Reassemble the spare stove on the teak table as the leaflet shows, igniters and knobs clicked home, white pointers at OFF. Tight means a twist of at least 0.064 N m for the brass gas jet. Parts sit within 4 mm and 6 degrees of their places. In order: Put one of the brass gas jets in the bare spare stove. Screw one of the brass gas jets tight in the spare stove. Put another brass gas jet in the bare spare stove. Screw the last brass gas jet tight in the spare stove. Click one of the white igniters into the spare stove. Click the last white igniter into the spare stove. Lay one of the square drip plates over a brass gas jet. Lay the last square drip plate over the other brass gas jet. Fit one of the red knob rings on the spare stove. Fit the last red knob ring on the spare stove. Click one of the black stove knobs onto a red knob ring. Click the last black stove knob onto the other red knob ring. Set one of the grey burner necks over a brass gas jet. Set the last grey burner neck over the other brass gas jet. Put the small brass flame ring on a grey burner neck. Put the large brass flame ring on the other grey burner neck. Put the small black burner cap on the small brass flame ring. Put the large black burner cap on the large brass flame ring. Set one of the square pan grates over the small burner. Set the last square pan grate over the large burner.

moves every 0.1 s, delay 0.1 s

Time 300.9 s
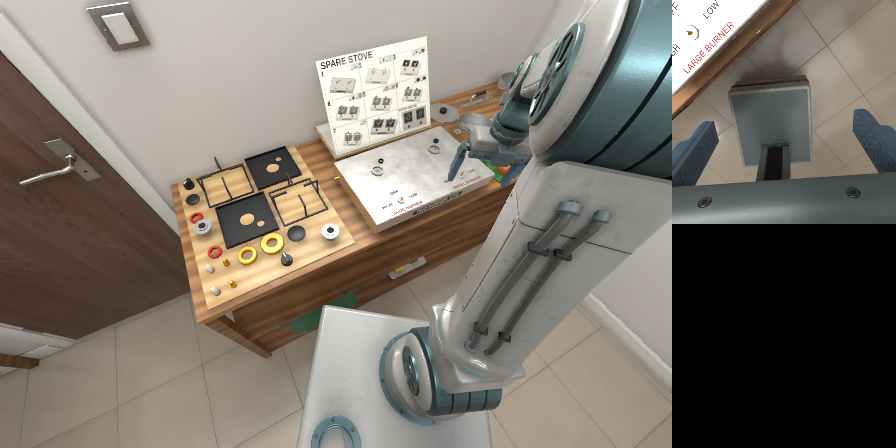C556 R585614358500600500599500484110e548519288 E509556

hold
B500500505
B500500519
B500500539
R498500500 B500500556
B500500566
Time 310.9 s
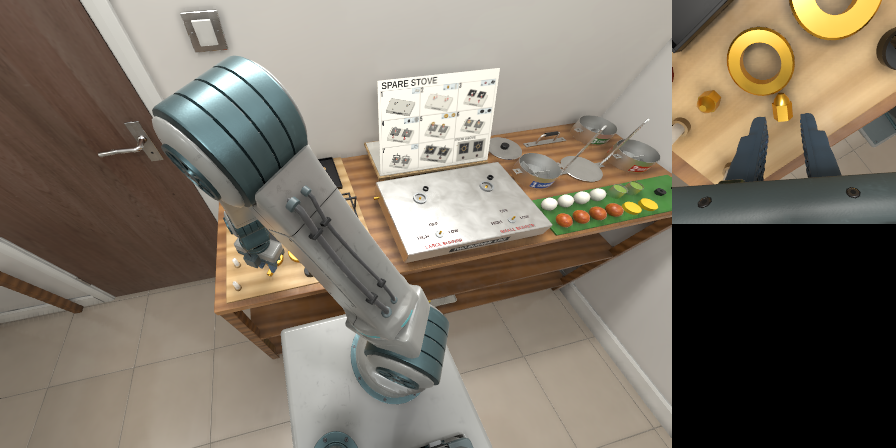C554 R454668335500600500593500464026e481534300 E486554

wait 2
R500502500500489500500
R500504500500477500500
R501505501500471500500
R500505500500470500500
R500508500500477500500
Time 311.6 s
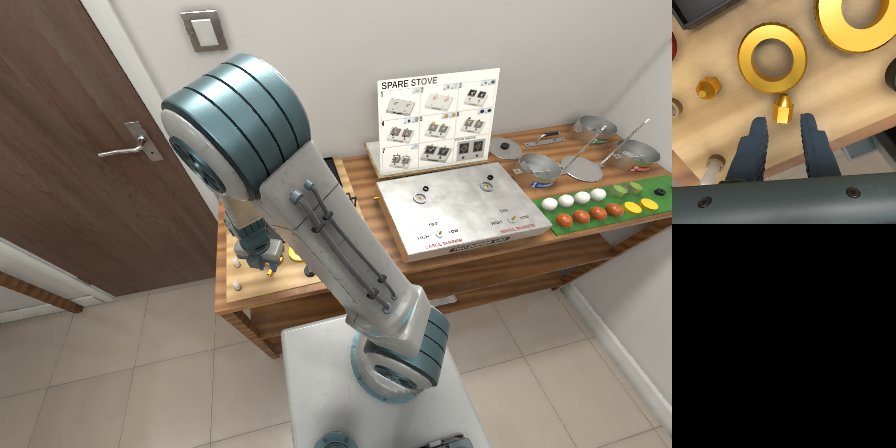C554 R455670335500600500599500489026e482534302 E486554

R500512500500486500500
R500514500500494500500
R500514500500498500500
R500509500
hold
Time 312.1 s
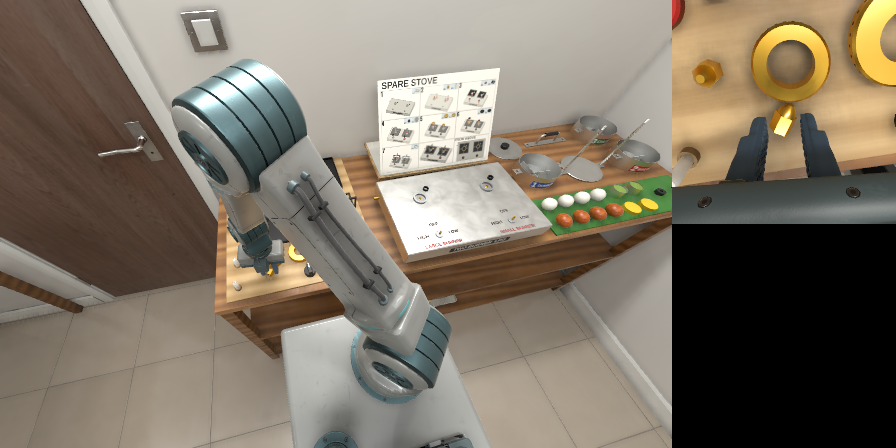C554 R454675335500600500599500513026e480538307 E486554

hold
hold
hold
R500500500500500500474
hold
hold
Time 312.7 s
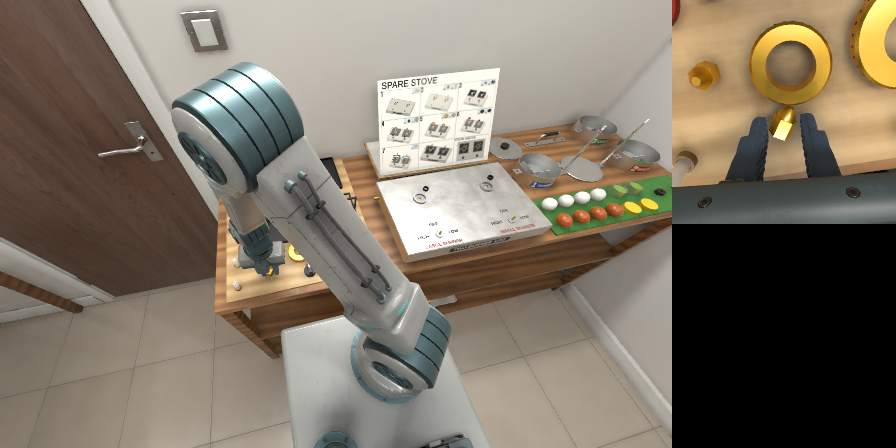C554 R455676335500600500599500513024e480538308 E486554

R501504499500500500500
R498501501
hold
hold
hold
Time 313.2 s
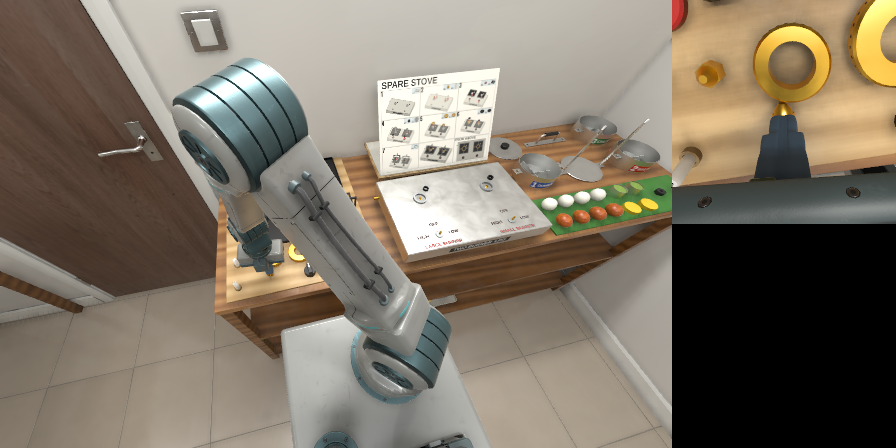C554 R454674335500600500599500513000e481537307 E486554

hold
R500500500500500500526
hold
hold
hold
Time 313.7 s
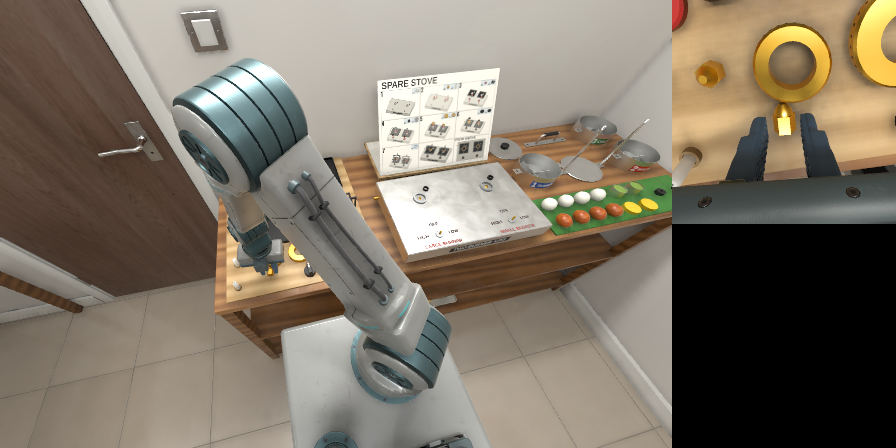C554 R454675335500600500599500513026e481537307 E486554

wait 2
R500491500
R500483500
R501482500
R501487500
R500493501
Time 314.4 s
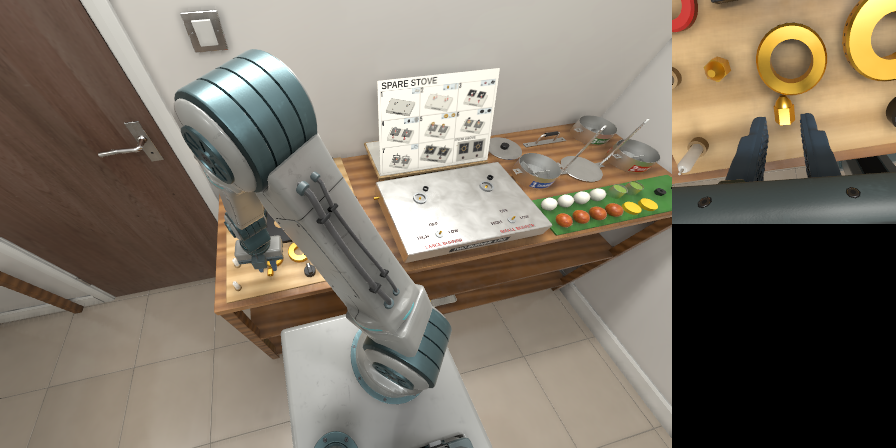C554 R454669335500600500599500513026e484534304 E486554

hold
hold
R500500500
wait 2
R500502500500511500500
R500504500500523500500
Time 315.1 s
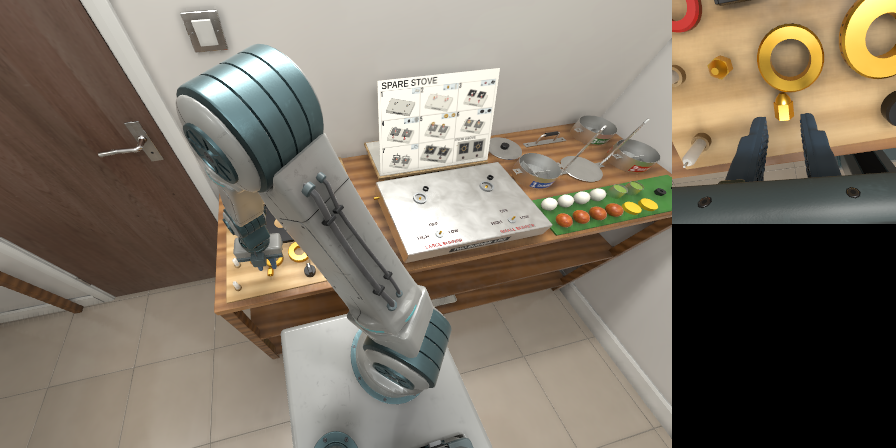C554 R454668335500600500599500513026e485533303 E486554

R500506500500530500500
R501507500500531500500
R501510500500524500500
R501512500500515500500
R501514500500507500500
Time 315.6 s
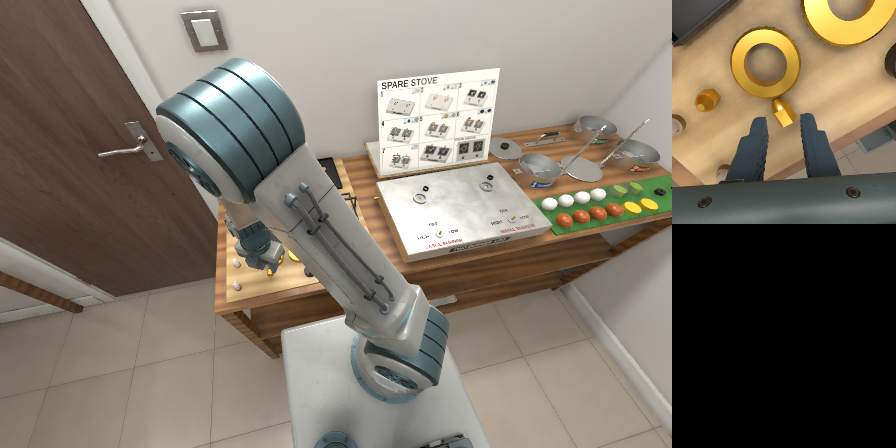C554 R454671335500600500595500468026e480535302 E486554

R500514500
R500509500
hold
R500500500
hold
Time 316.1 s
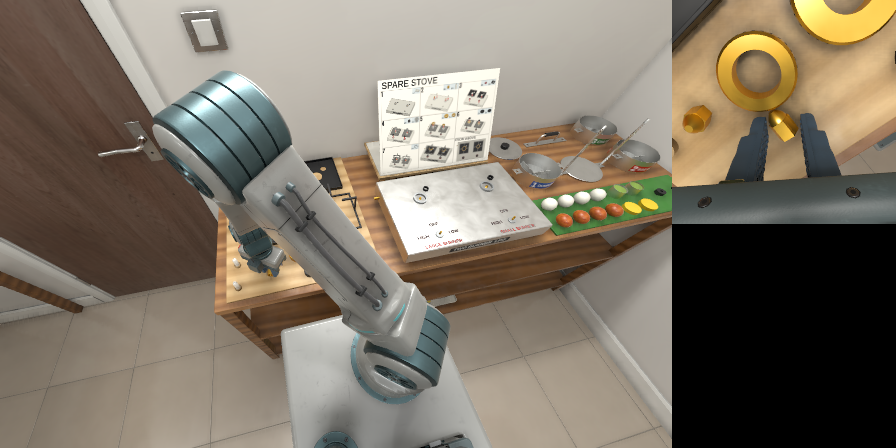C554 R454676335500600500593500462026e477539304 E486554

R500500500500500500474
hold
hold
hold
hold
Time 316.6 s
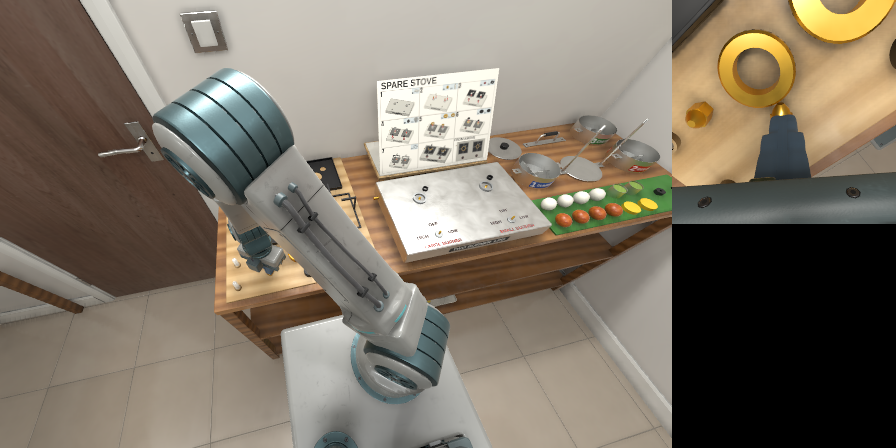C554 R454675335500600500593500462000e477538304 E486554

hold
R500500500
hold
hold
hold
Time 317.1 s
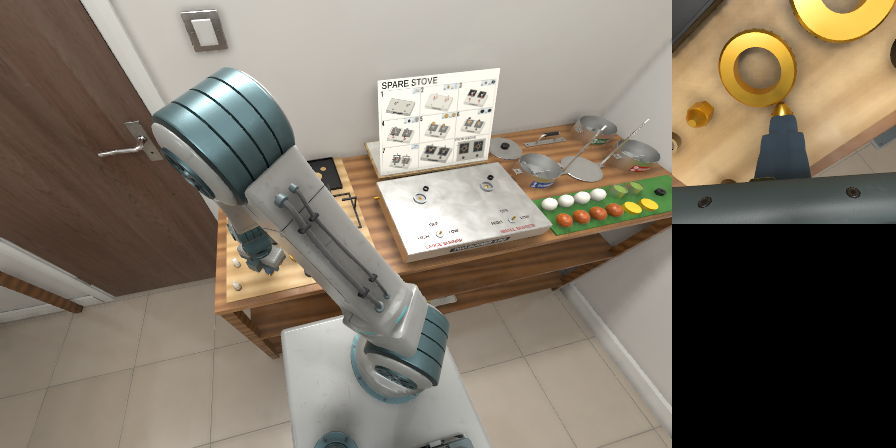C554 R454674335500600500593500462000e478537303 E486554

hold
hold
R500500501500500500526
hold
hold
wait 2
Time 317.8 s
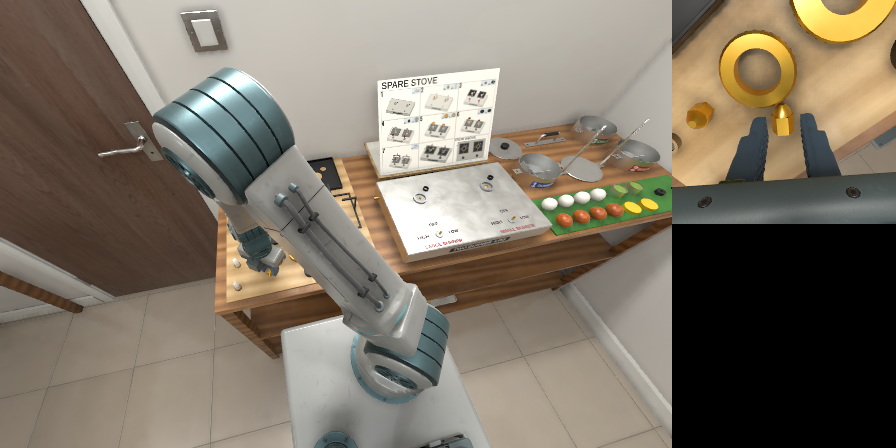C554 R454675335500600500593500462026e478537303 E486554

hold
R500493500
R500485500
R501482500
R500485500
R500491500
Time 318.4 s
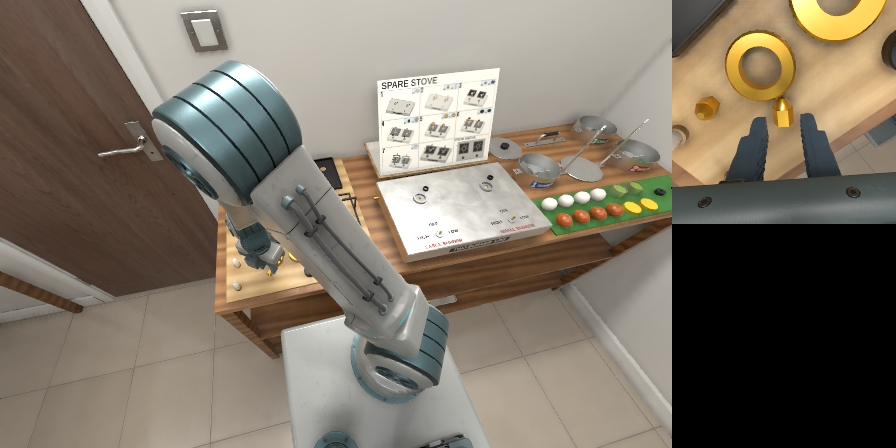C554 R454670335500600500593500462026e480535301 E486554

hold
hold
hold
R500503500500489500500
R500505500500478500500
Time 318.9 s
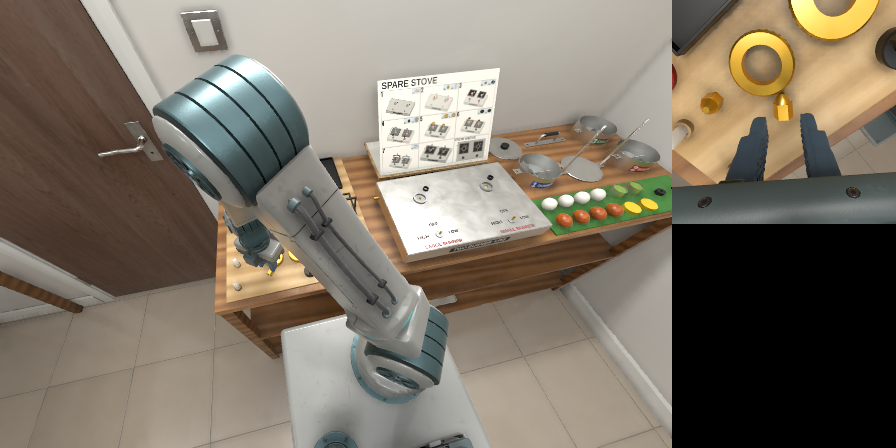C554 R454667335500600500593500463026e482533299 E486554

R500507500500472500500
R500507499500471500500
R501510499500478500500
R501513500500487500500
R500515500499494500500
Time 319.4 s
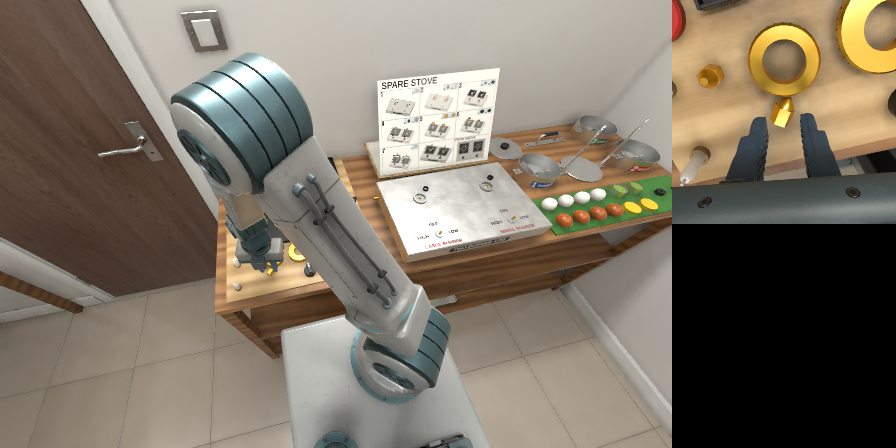C554 R455672335500600500600500506026e482535304 E486554

R500514500
R500508500
hold
R500500500
hold
R500500500501500500474
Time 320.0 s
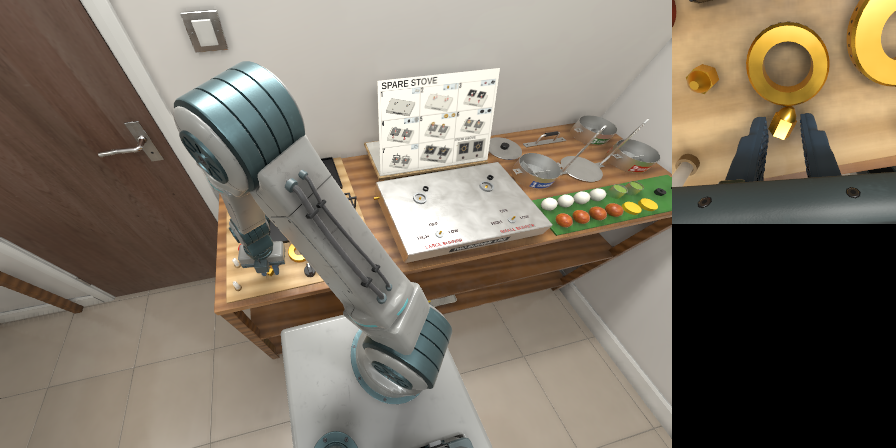C554 R455676335500600499600500510026e480538308 E486554

hold
R500500500500500500500
hold
hold
hold
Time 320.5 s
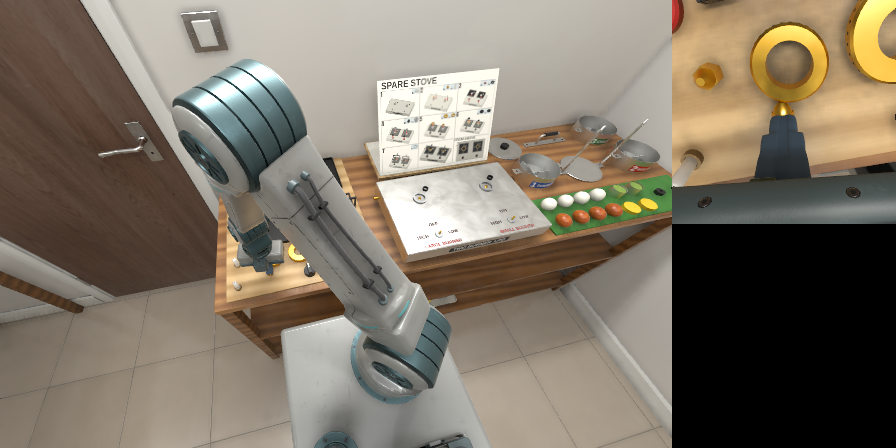C554 R454675335500600500599500510000e480537307 E486554

hold
hold
R500500501500500500500
hold
hold
hold
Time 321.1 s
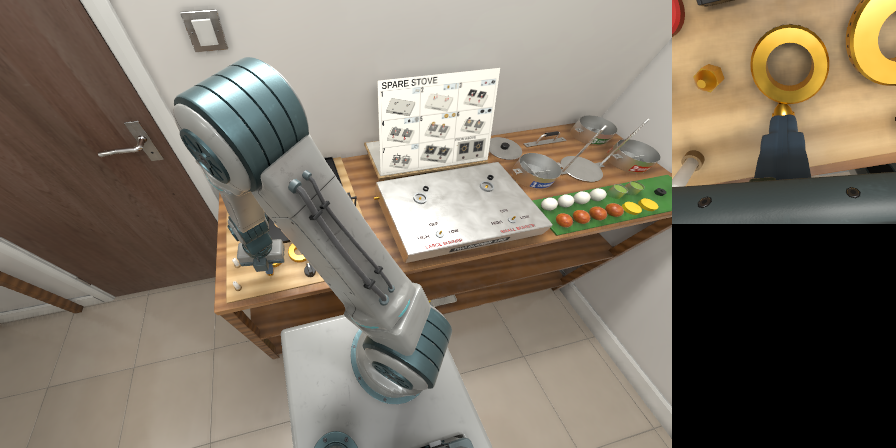C554 R454674335500600500599500510000e481537307 E486554

R500501500
hold
R500500500
hold
hold
hold
R500500500500500500526
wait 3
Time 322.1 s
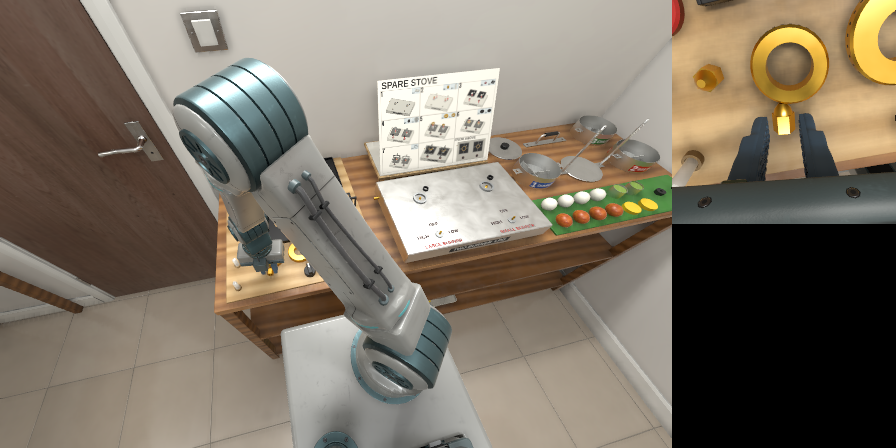C554 R454674335500600500600500510026e481537307 E486554

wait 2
R501493500
R501486499
R501483499
R501485500
R500491501
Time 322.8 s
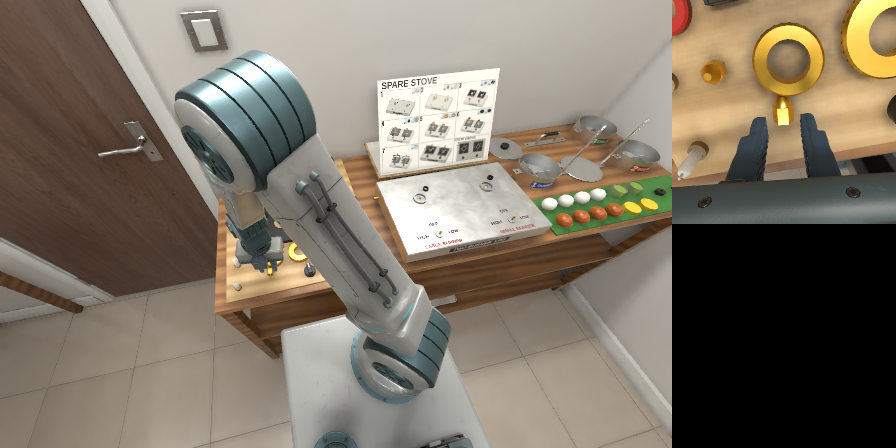C554 R454670335500600500599500510026e483534305 E486554

R500496500
hold
hold
hold
R500505501488501498504
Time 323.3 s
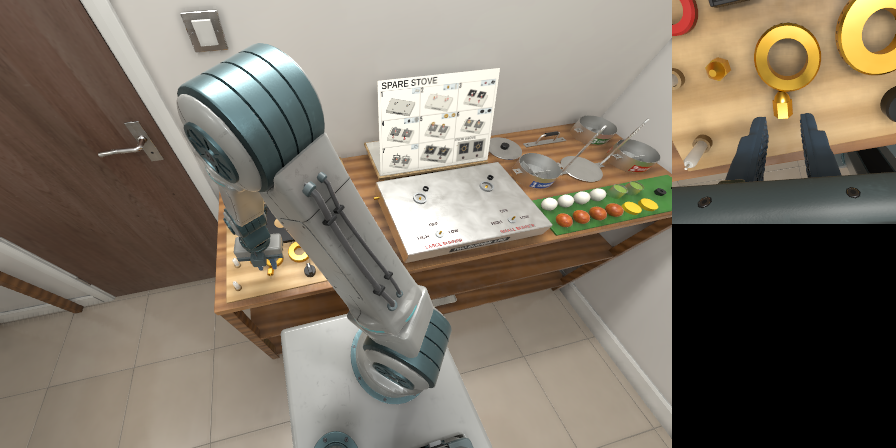C554 R455667335500600500600500510026e485533303 E486554

R500508501475501497500
R500509504469501497500
R500507502469501498500
R499505500475501498500
R499503501483501499500
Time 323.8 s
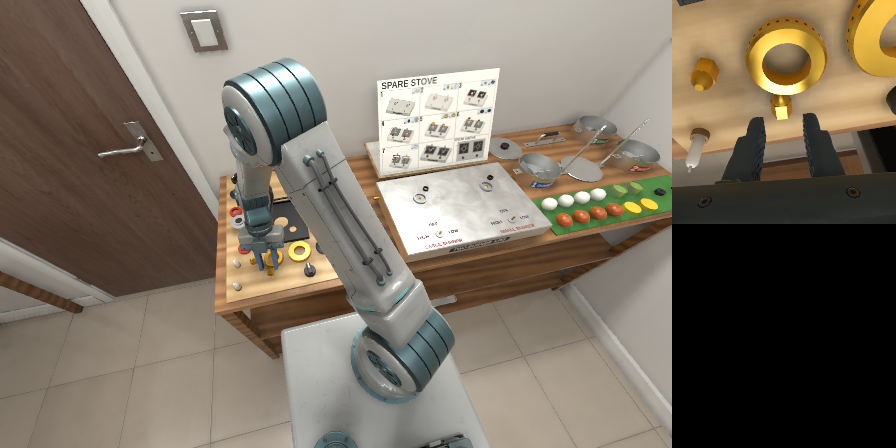C554 R454671336504591458600500509030e485543323 E486554

R500501501491500500500
hold
hold
hold
R500507499
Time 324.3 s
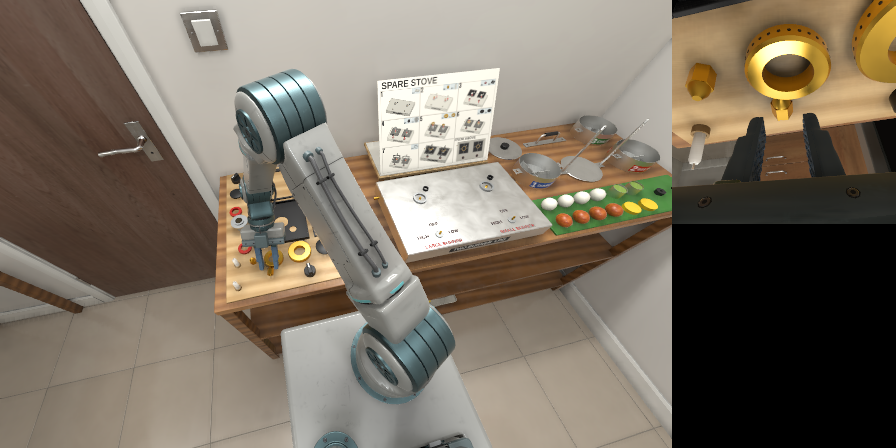C554 R454671336504585448600500509030e485549330 E486554

R500513499
R500514499
R500511500
R500506500
hold
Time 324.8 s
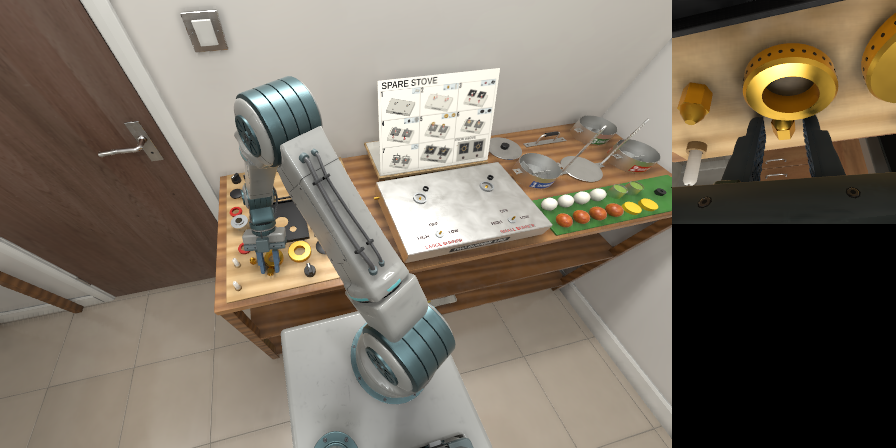C554 R454677336504585448600500509030e483552332 E486554

hold
hold
R500500500500500500470
hold
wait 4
Re504500503
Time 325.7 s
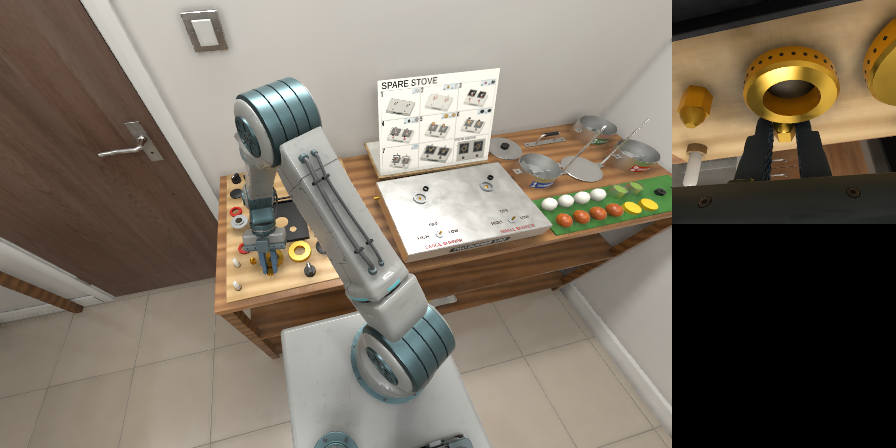C554 R454677336504585448600500509018e483552332 E486554

Re514501512
Re524503520
R500500500e528505523
Re528507523
Re528508523
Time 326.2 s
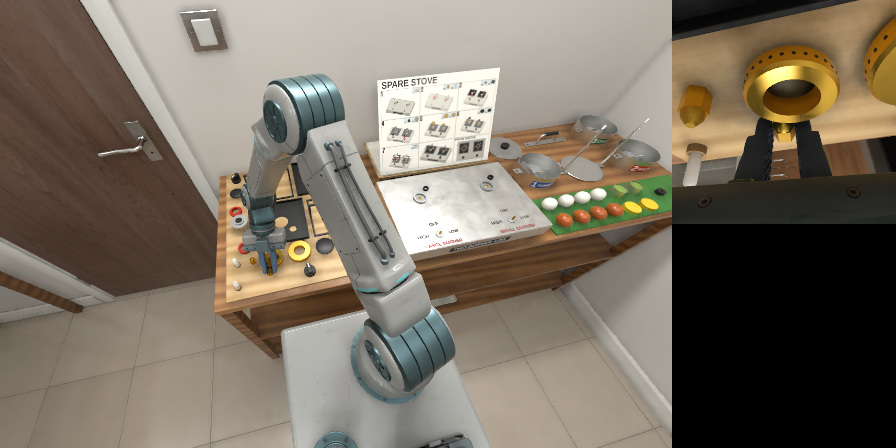C554 R454677335505585448600500509018e491553339 E486554

Re528510523
Re528513522
R499499500e528515521
Re528517521
Re528520521
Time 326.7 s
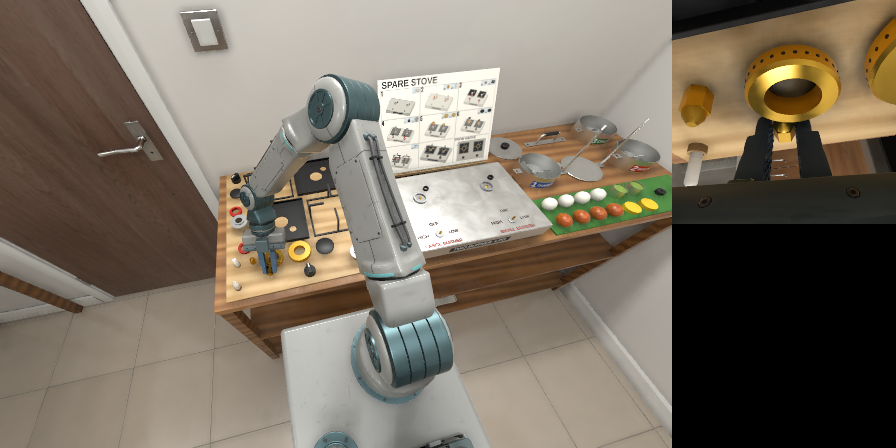C554 R454677335505585448600500509018e506559350 E486554

Re528523521
Re528526520
Re528529519
Re528532518
R500498499500501501500e525529514
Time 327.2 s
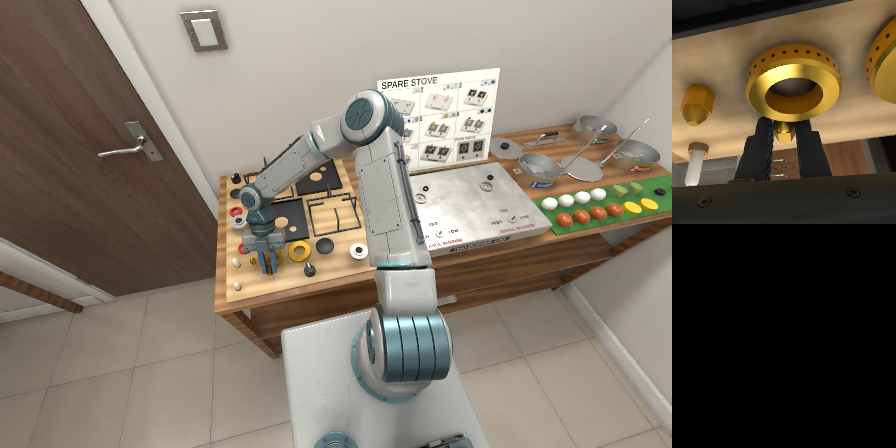C554 R454677336505585448600499509018e520572361 E486554

R499491499503501501500e515508504
R499486498508501501500e504484494
R498488496515501501500e494465485
R498493495520501501500e486456478
R498496496522502501500
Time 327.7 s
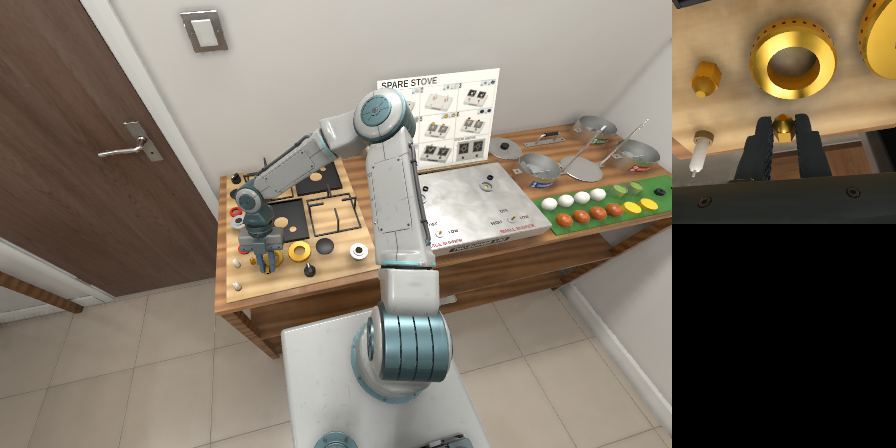C554 R454673334503592462600500507018e526571361 E486554

R498497496523502501500
R498498496523502501500
R498498495523501501500e465460457
R499498495523501501500e463466456
R499499496523502501500e461473456
